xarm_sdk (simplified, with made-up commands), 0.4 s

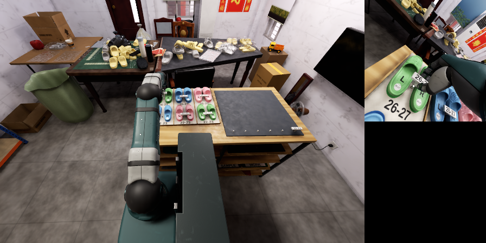R 98 -764 88, 0 -2 -100, 3 -100 2, 15, tips 15 32 124, 21 61 126, 4 62 125. Base. Head -90 50. Camera -60 96 746, 0 -64 -77, -100 0 0
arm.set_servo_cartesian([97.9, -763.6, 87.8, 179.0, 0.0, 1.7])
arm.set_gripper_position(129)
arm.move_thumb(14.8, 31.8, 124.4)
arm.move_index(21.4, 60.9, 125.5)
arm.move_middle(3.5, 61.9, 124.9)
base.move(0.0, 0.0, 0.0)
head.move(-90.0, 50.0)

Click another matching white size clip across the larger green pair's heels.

arm.set_servo_cartesian([98.4, -763.3, 74.5, 179.0, 0.0, 1.6])
arm.set_gripper_position(0)
arm.move_thumb(17.1, 51.4, 117.6)
arm.move_index(20.4, 47.4, 120.6)
arm.move_middle(3.9, 55.2, 122.3)
